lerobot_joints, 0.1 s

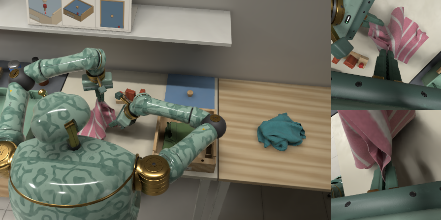R joints 96 43 -90 121 106 -54 10, 448 -14 77, 1 68 -73, 98 -16 -14, 2. L joints 114 14 -74 97 152 -136 -28, 468 22 216, 1 1 -100, -27 96 1, 2. Torso joints 203. Base. Camera -398 -320 1213, 64 6 -77, 11 -99 2
{"right_j1.pos": 95.7, "right_j2.pos": 42.8, "right_j3.pos": -89.6, "right_j4.pos": 120.7, "right_j5.pos": 106.1, "right_j6.pos": -53.9, "right_j7.pos": 10.5, "right_grip.pos": 2, "left_j1.pos": 113.8, "left_j2.pos": 14.3, "left_j3.pos": -74.2, "left_j4.pos": 96.8, "left_j5.pos": 152.2, "left_j6.pos": -136.4, "left_j7.pos": -27.7, "left_grip.pos": 2, "t1.pos": 202.7, "forward.pos": 0.0, "left.pos": 0.0, "turn_left.pos": 0.0}

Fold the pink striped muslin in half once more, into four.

{"right_j1.pos": 97.9, "right_j2.pos": 42.8, "right_j3.pos": -90.5, "right_j4.pos": 122.0, "right_j5.pos": 106.6, "right_j6.pos": -54.9, "right_j7.pos": 18.1, "right_grip.pos": 0, "left_j1.pos": 114.6, "left_j2.pos": 13.8, "left_j3.pos": -75.6, "left_j4.pos": 94.5, "left_j5.pos": 151.1, "left_j6.pos": -134.7, "left_j7.pos": -32.6, "left_grip.pos": 0, "t1.pos": 201.9, "forward.pos": 0.1, "left.pos": -0.1, "turn_left.pos": 0.0}
